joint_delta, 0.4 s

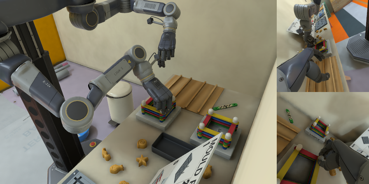R joints -4 61 -72 80 20 -100 86, 508 63 872, 0 0 -100, 96 -28 0, 12, tips 15 31 124, 24 58 126, 6 59 126, -10 40 66, -21 39 59. L joints 77 89 -93 87 126 -78 -78, 420 323 941, 0 0 -100, -12 99 0, 53, tips 15 -13 124, 24 -81 126, 6 -80 125, -10 -41 66, -21 -39 59. Torso joints 545. Base. Camera 715 -511 1397, -39 72 -58, 90 43 -7

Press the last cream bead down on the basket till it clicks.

R499502503503502495499498t500501500i499499499m500500499r500500498l500500499 L501500500501500500500500t500500500i500500500l499500500 B500500500
